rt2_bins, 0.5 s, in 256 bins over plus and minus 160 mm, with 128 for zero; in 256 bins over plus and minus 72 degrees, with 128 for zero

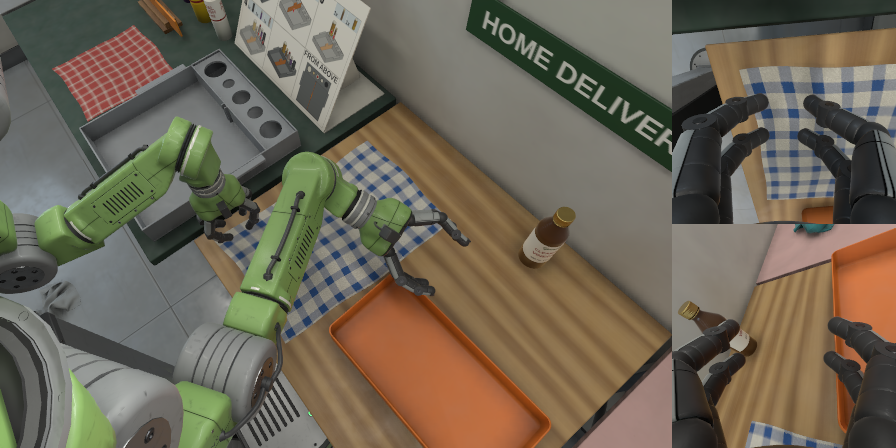R 497 -152 155, 44 -77 -46, -87 -23 -44, 80, tips 18 -48 147, 18 48 147, -18 48 147, -18 -48 147. L 255 174 75, 1 0 -100, 100 -6 1, 31, tips 18 25 147, 18 -22 147, -18 -22 147, -18 22 147. Base. Camera 241 -309 840, 20 42 -89, 82 -57 -8

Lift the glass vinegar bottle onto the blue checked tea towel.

0 170 129 109 95 144 168 92 128 128 128 128 128 128 128 128 128 128 128 128 124 128 124 128 128 135 200 128 123 128 128 125 129 128 125 129 128 131 129 128 128 128
